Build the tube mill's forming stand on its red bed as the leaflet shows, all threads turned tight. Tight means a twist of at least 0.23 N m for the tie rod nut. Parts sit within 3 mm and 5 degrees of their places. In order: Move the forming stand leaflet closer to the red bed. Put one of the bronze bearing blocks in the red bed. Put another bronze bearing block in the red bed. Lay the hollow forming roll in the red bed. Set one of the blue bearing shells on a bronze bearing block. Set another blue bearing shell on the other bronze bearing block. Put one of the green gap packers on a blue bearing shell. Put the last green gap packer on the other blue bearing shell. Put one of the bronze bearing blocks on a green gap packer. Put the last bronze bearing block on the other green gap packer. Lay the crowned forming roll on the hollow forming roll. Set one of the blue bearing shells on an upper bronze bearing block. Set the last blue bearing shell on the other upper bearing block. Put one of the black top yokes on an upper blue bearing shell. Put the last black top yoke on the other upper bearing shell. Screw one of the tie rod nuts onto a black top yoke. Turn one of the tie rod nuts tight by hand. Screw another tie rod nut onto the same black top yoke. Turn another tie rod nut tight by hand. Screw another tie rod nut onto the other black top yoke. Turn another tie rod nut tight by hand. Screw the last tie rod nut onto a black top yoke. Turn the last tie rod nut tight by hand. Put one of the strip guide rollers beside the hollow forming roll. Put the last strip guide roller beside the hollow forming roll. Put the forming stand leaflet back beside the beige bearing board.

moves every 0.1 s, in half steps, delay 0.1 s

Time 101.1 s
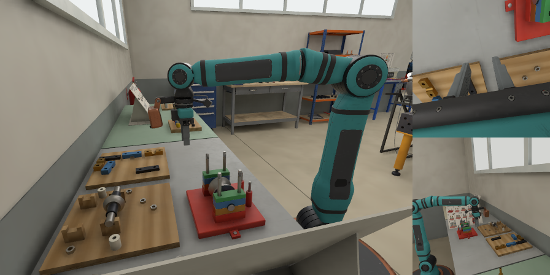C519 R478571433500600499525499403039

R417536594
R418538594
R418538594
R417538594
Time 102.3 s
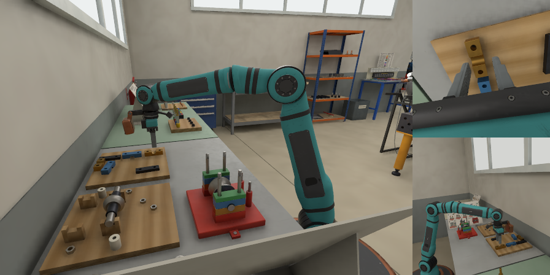C519 R437592480500600499525499403039

hold
hold
hold
hold
hold
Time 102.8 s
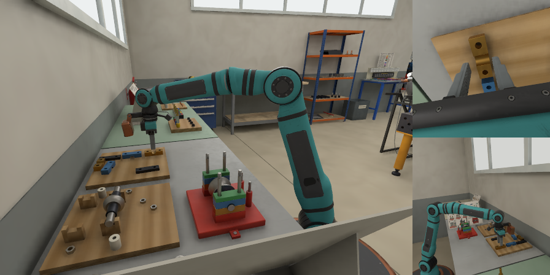C519 R436595481500600500525500403039

hold
hold
R503496497
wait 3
R502518499
R502538499
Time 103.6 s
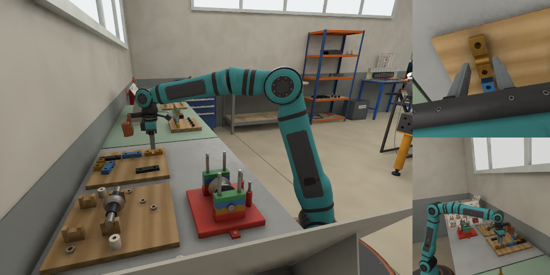C519 R436595481500600500525500403039

R502546499
R501536498
R503520497
hold
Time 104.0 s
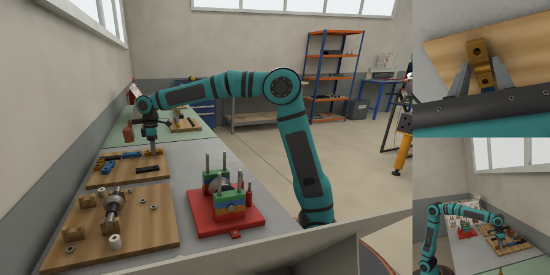C519 R436602481500600500525500403039

hold
hold
R502496501502498501462
hold
hold
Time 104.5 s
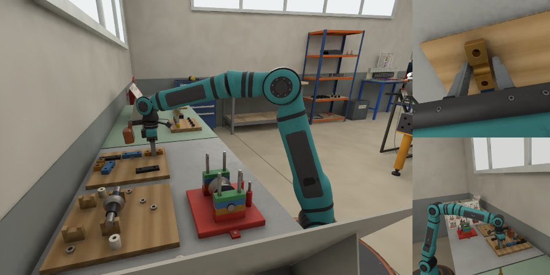C519 R436603481500600500526500403037

hold
R502492499
R502472499
R505446495
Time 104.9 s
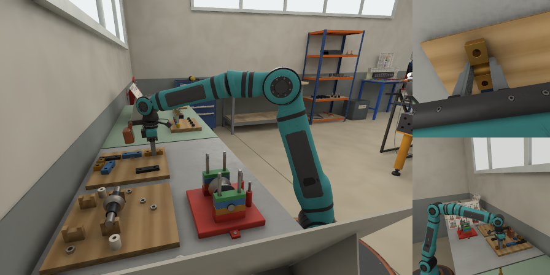C519 R436603481500600500526500404028

R516420478
R532408457
R550416431
R562428415
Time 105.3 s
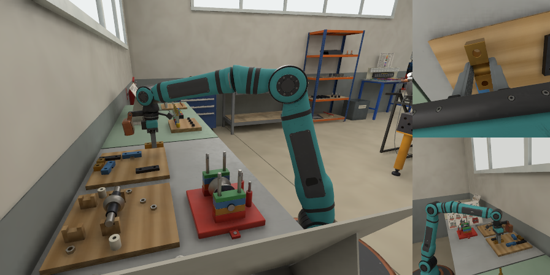C519 R439590476500600501526501404028

R569442405
R575450398
R576452396
R576454396
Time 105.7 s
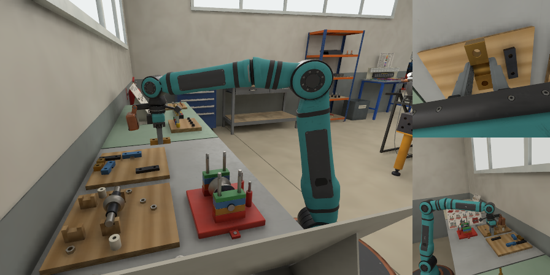C519 R451580459500600501526501404028

R576454396498502499500
R578454397
R578456395
R578456394
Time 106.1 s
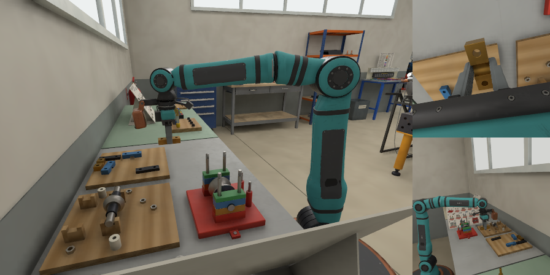C519 R464573441500600501526501403028

R578460392
R577462394
R578466392
R578468392
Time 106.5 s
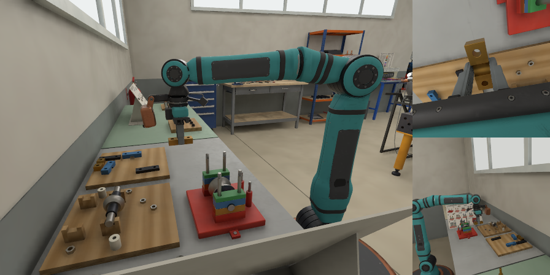C519 R478566422500600501526501403028

R578474392
R580478393
R580482391
R578484392
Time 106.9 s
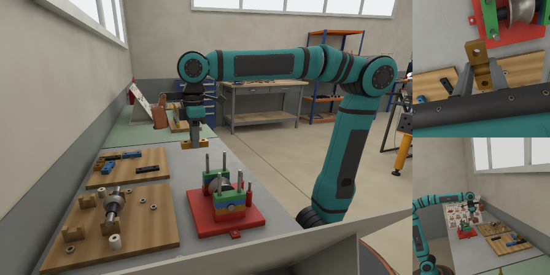C519 R492562403500600501526501403028

R572488401
R564492413
R551496431
R542496443
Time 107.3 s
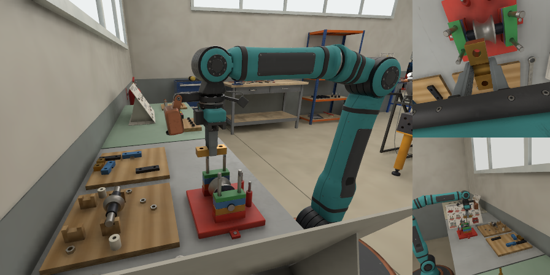C519 R504561386500600501526501403028

R542500441
R549506432
R547514440
R534520457
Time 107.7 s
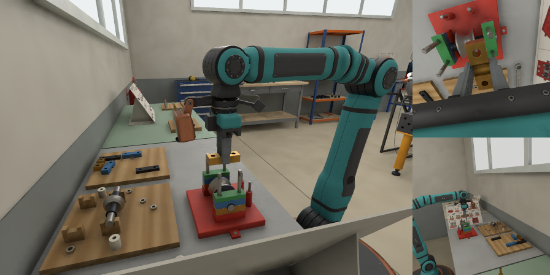C519 R512562375500600501526501403028

R518516480
hold
R502500499
hold
